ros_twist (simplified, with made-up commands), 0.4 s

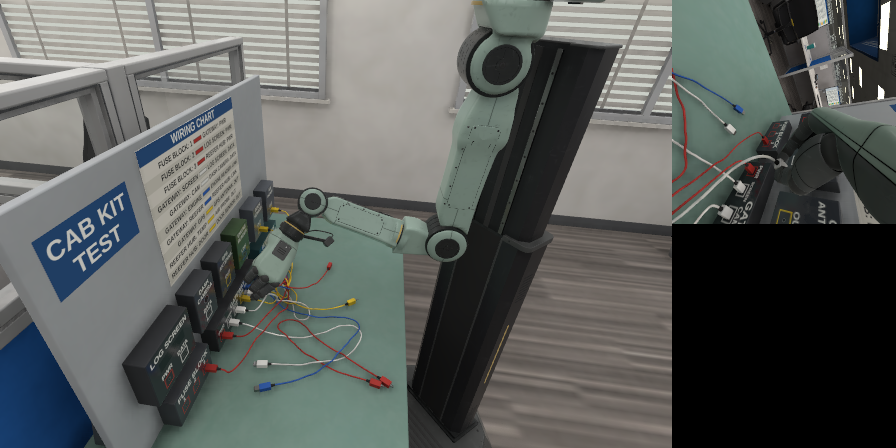R 521 -201 187, 43 -38 -82, 66 75 0, 0, tips 16 43 148, 22 70 150, 8 54 76, -13 52 68. Base. Camera 738 468 816, -47 -70 -53, -84 54 4

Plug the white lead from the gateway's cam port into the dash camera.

twist: {linear: {x: 0.153, y: 0.055, z: -0.009}, angular: {x: 0.00, y: 0.01, z: 0.01}}
gripper: {position: 0.000}
thumb: {thumb_x: 0.000, thumb_y: 0.000, thumb_z: 0.000}
index: {index_x: 0.000, index_y: 0.000, index_z: 0.000}
middle: {middle_x: 0.000, middle_y: 0.000, middle_z: 0.000}
ring: {ring_x: 0.000, ring_y: 0.000, ring_z: 0.000}
cmd_vel: {linear: {x: 0.000, y: 0.000}, angular: {z: 0.000}}
